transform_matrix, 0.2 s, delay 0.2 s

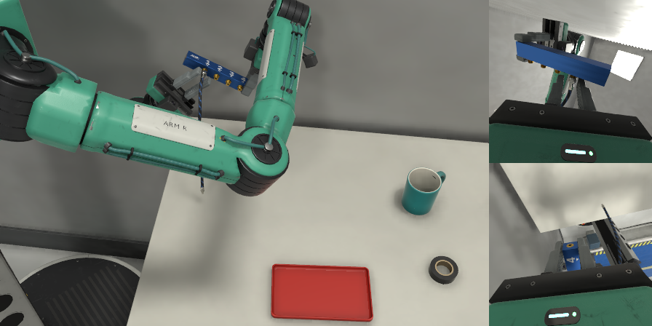R 576 -178 268, -35 23 -91, -69 -72 8, 25. L 483 -127 308, 59 -51 63, -41 48 78, 23. Camera -45 -996 1214, 38 52 -77, 79 -61 -1
right matrix: 0.631 -0.694 -0.346 0.576 -0.659 -0.715 0.233 -0.178 -0.409 0.081 -0.909 0.268; gripper: 0.025
left matrix: 0.697 -0.412 0.587 0.483 0.714 0.479 -0.511 -0.127 -0.071 0.775 0.628 0.308; gripper: 0.023

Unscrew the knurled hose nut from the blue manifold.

right matrix: 0.629 -0.693 -0.351 0.575 -0.657 -0.716 0.236 -0.178 -0.415 0.082 -0.906 0.270; gripper: 0.000
left matrix: 0.693 0.006 0.721 0.481 0.717 0.094 -0.691 -0.124 -0.072 0.996 0.061 0.311
